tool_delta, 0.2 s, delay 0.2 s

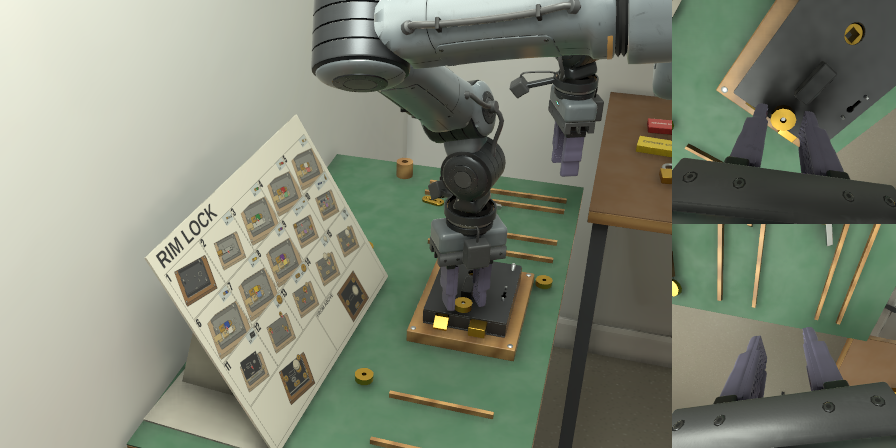R 370 694 1335, 0 100 0, -7 0 100, 40. L 170 757 1045, 0 100 0, 98 0 20, 35. Base. Camera 826, -1 52 86, 100 2 0

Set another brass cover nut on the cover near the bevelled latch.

R500500500 L491478478500500440507 B500500500
